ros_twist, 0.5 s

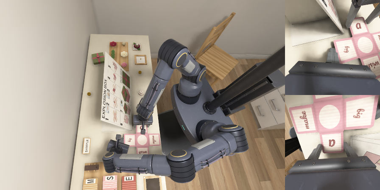R 423 -42 21, 3 10 -99, 96 -29 0, 73. L 566 6 19, -33 -47 -82, -82 57 0, 0. Base. Camera 567 146 923, -22 -39 -89, -94 32 9

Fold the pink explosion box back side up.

right_twist: {linear: {x: -0.001, y: 0.000, z: -0.013}, angular: {x: -0.02, y: -0.01, z: 0.00}}
right_gripper: {position: 0.067}
left_twist: {linear: {x: -0.015, y: 0.004, z: 0.028}, angular: {x: 0.00, y: 0.00, z: 0.00}}
left_gripper: {position: 0.000}
cmd_vel: {linear: {x: 0.000, y: 0.000}, angular: {z: 0.000}}
